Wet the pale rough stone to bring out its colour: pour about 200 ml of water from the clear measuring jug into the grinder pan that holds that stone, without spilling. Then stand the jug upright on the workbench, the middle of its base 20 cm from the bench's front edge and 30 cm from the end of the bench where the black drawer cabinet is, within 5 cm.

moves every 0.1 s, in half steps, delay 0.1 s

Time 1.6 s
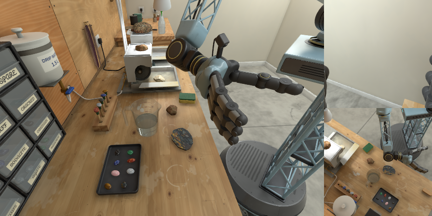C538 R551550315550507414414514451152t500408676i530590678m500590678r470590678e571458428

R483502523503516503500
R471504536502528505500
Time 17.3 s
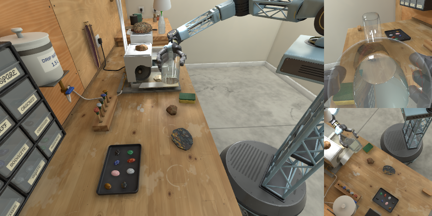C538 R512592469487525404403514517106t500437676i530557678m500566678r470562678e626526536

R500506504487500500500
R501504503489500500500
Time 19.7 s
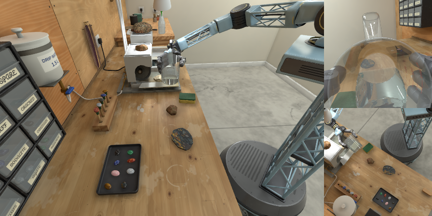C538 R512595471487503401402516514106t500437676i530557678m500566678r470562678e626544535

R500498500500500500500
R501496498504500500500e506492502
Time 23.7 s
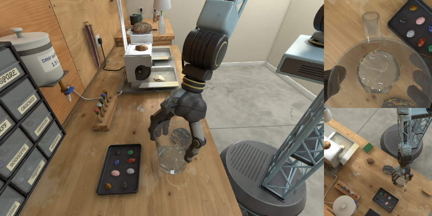C538 R507597327473593475433501574106t500437676i530557678m500566678r470562678e582447398

R500538449502500501500
R500536466
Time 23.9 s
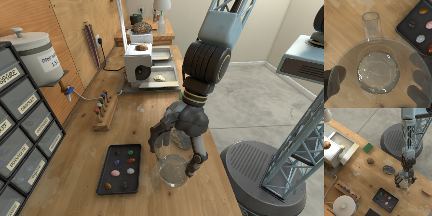C538 R507601319474593476434501575106t500437676i530557678m500566678r470562678e581451391

R502530477
R502522490
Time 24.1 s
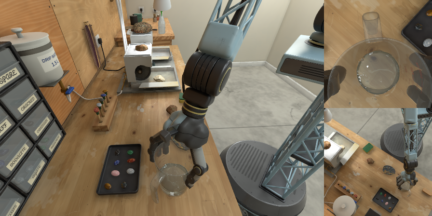C538 R507607314474594477433500575106t500437676i530557678m500566678r470562678e580456384

R501514498
R502510501
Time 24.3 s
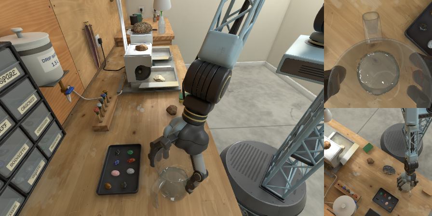C538 R507609313474594476434500575106t500437676i530557678m500566678r470562678e579457383

R501506503
hold
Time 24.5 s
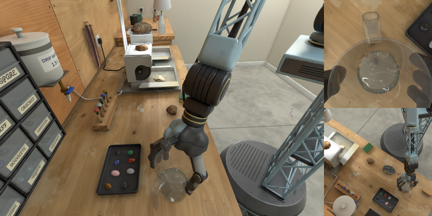C538 R507610313474593476434500575106t500437676i530557678m500566678r470562678e579457383

hold
hold
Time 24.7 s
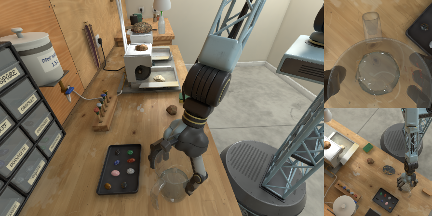C538 R507610313474593476433500575106t500437676i530557678m500566678r470562678e579458382

hold
hold
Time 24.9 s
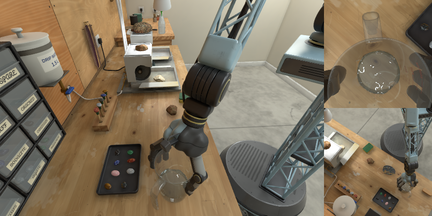C538 R507610313474593476434500575106t500437676i530557678m500566678r470562678e579458382

R502500501
R502498501
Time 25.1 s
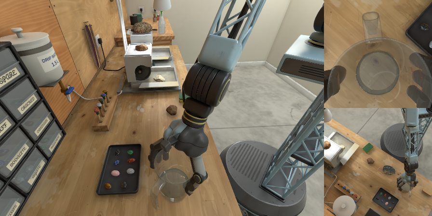C538 R507610313474593476434500575106t500437676i530557678m500566678r470562678e579458382

hold
R499498502
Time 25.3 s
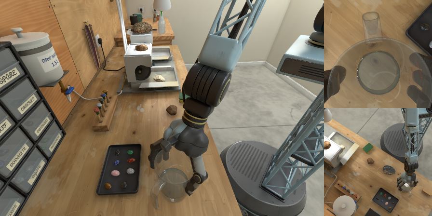C538 R507610313474594476434500575106t500437676i530557678m500566678r470562678e579457382

hold
hold
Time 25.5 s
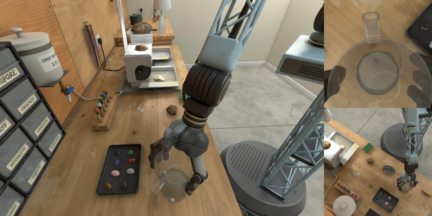C538 R507610313474594476434500575106t500437676i530557678m500566678r470562678e579457382

hold
hold
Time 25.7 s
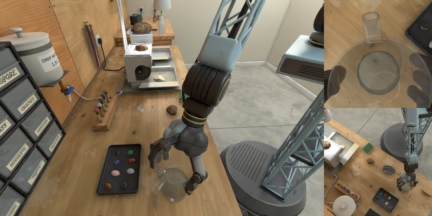C538 R506610313474594476434500575106t500437676i530557678m500566678r470562678e579457383

hold
hold
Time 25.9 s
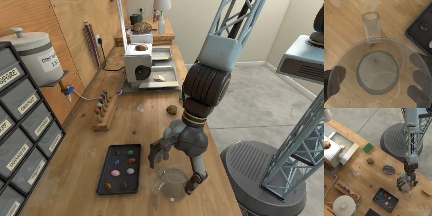C538 R506610313474593476434500575106t500437676i530557678m500566678r470562678e579457383

hold
Rm500487501r500487500
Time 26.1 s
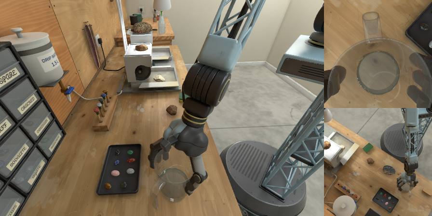C538 R506610313474593476434500575106t500437676i530557678m500566678r470562678e579457383

Rt500511500i500494500m500494500r500494500
Rt500499500i500500501m500500501r500500501
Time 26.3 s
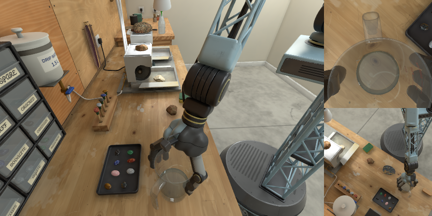C538 R506610313474593476434500575106t500437676i530557678m500566678r470562678e579457383

Ri500501500m500501500r500501500
hold
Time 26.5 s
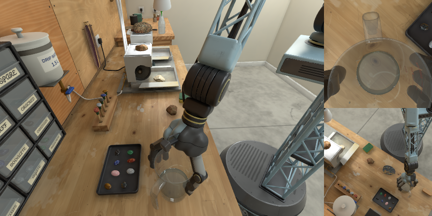C538 R506610313474593476434500575108t500435676i530558678m500568678r470563678e579457383

Rt500499500i500501500m500501500r500501500
Ri500501500r500501500
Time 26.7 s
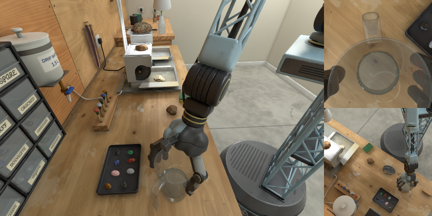C538 R507610313474593476434500575110t500435676i530559678m500568678r470564678e579457382

Rt500495500i500506500m500505500r500505500
Rt500490500i500512500m500508500r500508500
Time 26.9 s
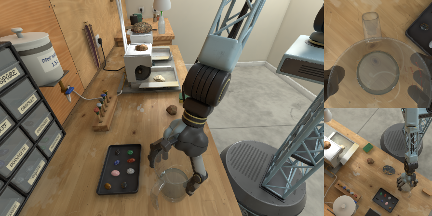C538 R507610313474593476434500575111t500434676i530560678m500569678r470564678e579457382

Rt500487500i500515500m500511500r500510500
Rt500486500i500514500m500511500r500511500
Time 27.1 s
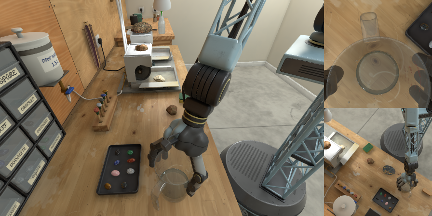C538 R507610313473593476434500575119t500430676i530565678m500573678r470568678e579457382

Rt500492500
Rm500502500
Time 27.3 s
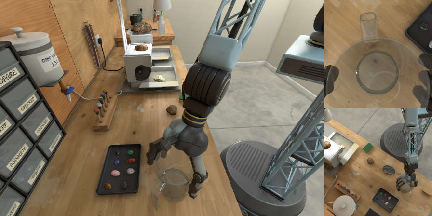C538 R506610313473593476434500575135t500422676i530574679m500580678r470575678e579457383

Rm500499500
Rt500501500m500496500r500499500
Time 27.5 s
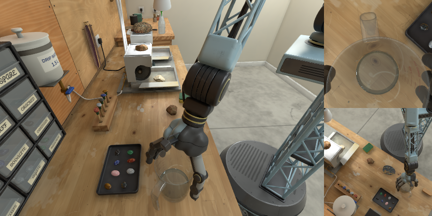C538 R507610313474593476434500575141t500419676i530578679m500583678r470579678e579457383

R502498501t500498501i500503500m500501500r500503500
R504494501t500494501i500507500m500505500r500506500
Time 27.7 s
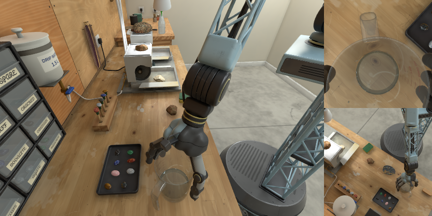C538 R507610313474593476434500575138t500419676i530578679m500581678r470578678e579457383

R507484505t500493501i500509500m500507500r500508500
R509470510t500493501i500509500m500507500r500506501
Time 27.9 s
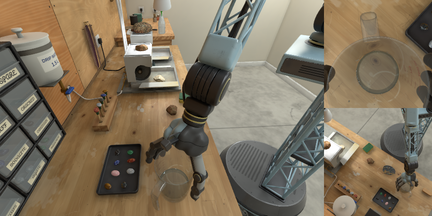C538 R507609313474593476434500575146t500415676i530583678m500585678r470583678e580456383

R510456512t500495500r500506500
R512446513t500496499i500502500
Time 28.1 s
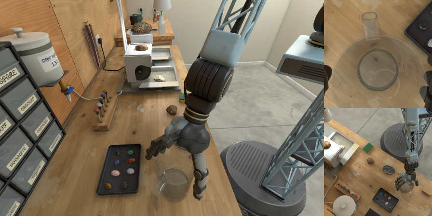C538 R508607314473593476434500575152t500411677i530588678m500588678r470587678e581454384

R512434513
R513420511
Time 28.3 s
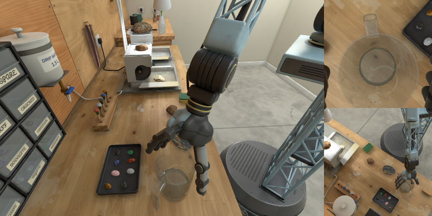C538 R509601316473593476434500575152t500409677i530591678m500591678r470590678e583450386

R511414511
R510414508
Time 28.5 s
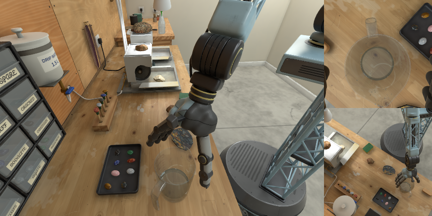C538 R511590317473593476434500575152t500408676i530590678m500591678r470591678e589442391

R508430507e523466536
R505454504e514480526
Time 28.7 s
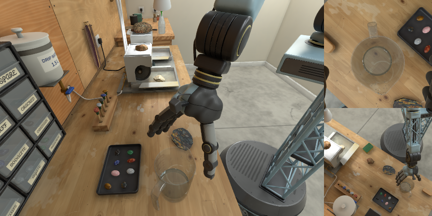C538 R512581318473593476434500575152t500408676i530590678m500591678r470591678e592438395

R500478504
R500492500
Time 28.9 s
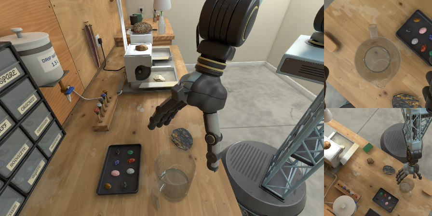C538 R512577318473593476434500575152t500408676i530590678m500591678r470591678e593437396

hold
hold
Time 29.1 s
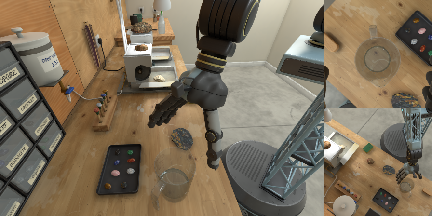C538 R512577318473593476434500575152t500408676i530590678m500591678r470591678e593437396

hold
hold
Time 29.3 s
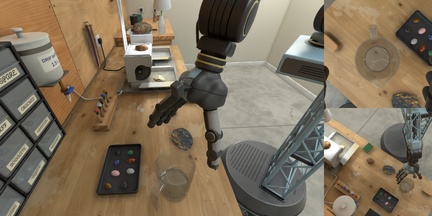C538 R512577318474593476434500575152t500408676i530590678m500591678r470591678e593437397

hold
hold
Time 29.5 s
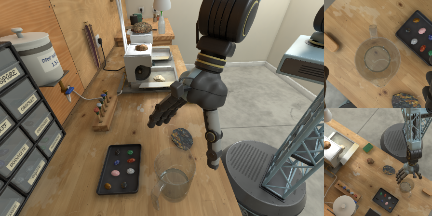C538 R512577318474593476434500575152t500408676i530590678m500591678r470591678e593437397

hold
hold
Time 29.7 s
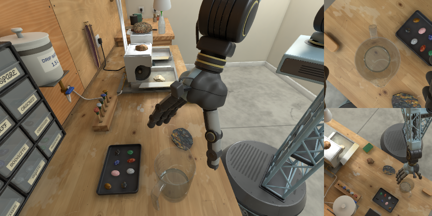C538 R512577318474593476434500575152t500408676i530590678m500591678r470591678e593437397

hold
hold
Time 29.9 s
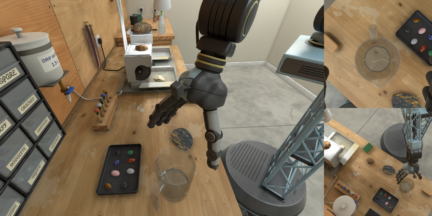C538 R512577318474593476434500575152t500408676i530590678m500591678r470591678e593437397

hold
hold
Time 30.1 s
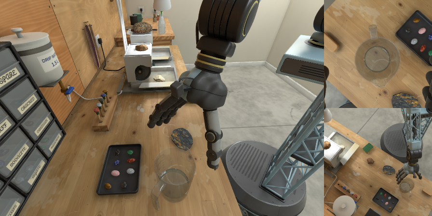C538 R512577318474593476434500575152t500408676i530590678m500591678r470591678e593437397

hold
hold
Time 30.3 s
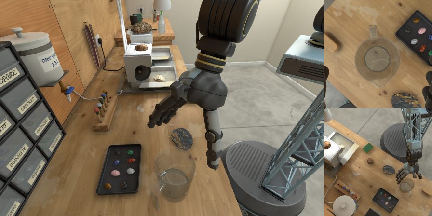C538 R512577318474593476434500575152t500408676i530590678m500591678r470591678e593437397

hold
